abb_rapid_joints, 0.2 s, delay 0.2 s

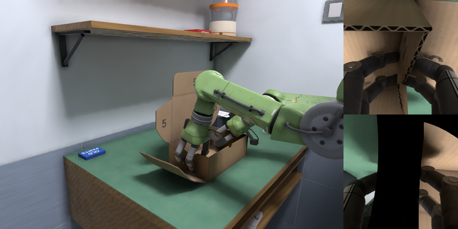R joints -18 -12 21 82 142 55 100, 583 -110 40, 75 -7 -66, 0 99 -10, 5, tips 18 -6 144, 18 15 143, -18 12 145, -18 -8 145. L joints -10 9 7 87 143 107 66, 545 126 29, 25 0 -97, 0 100 0, 0, tips 18 6 145, 18 -8 139, -18 -6 138, -18 8 138. Torso joints 724. Base. Camera 135 671 366, 64 -72 -26, -75 -67 1
T_ROB_R: MoveAbsJ [-18.1,-12.0,20.8,82.4,141.7,55.4,99.6], vmax, fine, tool0;
T_ROB_R: g_MoveTo 4.8;
T_ROB_R: Set_thumb [18.2,-5.6,144.2];
T_ROB_R: Set_index [18.4,15.2,143.1];
T_ROB_R: Set_middle [-18.4,12.5,145.0];
T_ROB_R: Set_ring [-18.4,-7.9,145.5];
T_ROB_L: MoveAbsJ [-10.2,8.7,6.6,87.0,143.3,107.2,65.5], vmax, fine, tool0;
T_ROB_L: g_MoveTo 0.0;
T_ROB_L: Set_thumb [17.9,5.9,145.3];
T_ROB_L: Set_index [18.4,-7.6,139.2];
T_ROB_L: Set_middle [-18.4,-6.4,138.2];
T_ROB_L: Set_ring [-18.4,7.8,138.4];
Set_torso [724.3];
Set_base [0.0,0.0,0.0];

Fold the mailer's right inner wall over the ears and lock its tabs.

T_ROB_R: MoveAbsJ [-18.4,-11.2,18.6,80.2,140.6,52.1,102.9], vmax, fine, tool0;
T_ROB_R: g_MoveTo 0.0;
T_ROB_R: Set_thumb [18.2,-2.6,143.3];
T_ROB_R: Set_index [18.4,14.6,143.6];
T_ROB_R: Set_middle [-18.4,5.4,141.8];
T_ROB_R: Set_ring [-18.4,0.5,141.5];
T_ROB_L: MoveAbsJ [-10.1,9.1,6.2,86.4,143.7,106.9,65.6], vmax, fine, tool0;
T_ROB_L: Set_thumb [18.3,-7.6,138.5];
T_ROB_L: Set_index [18.4,0.8,136.2];
T_ROB_L: Set_middle [-18.4,3.8,133.2];
T_ROB_L: Set_ring [-18.4,-3.0,133.4];
Set_torso [722.8];
